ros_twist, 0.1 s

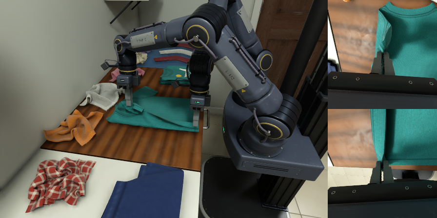R 299 133 842, 0 24 -97, 0 -97 -24, 4. L 569 114 891, 0 24 -97, 1 -97 -24, 3. Base. Camera 286 719 1349, 18 -78 -61, -98 -21 -3

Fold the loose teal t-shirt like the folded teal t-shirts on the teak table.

right_twist: {linear: {x: 0.000, y: -0.010, z: -0.004}, angular: {x: 0.14, y: -0.03, z: 0.00}}
right_gripper: {position: 0.000}
left_twist: {linear: {x: 0.000, y: -0.038, z: -0.015}, angular: {x: 0.18, y: 0.00, z: 0.00}}
left_gripper: {position: 0.003}
cmd_vel: {linear: {x: 0.000, y: 0.000}, angular: {z: 0.00}}
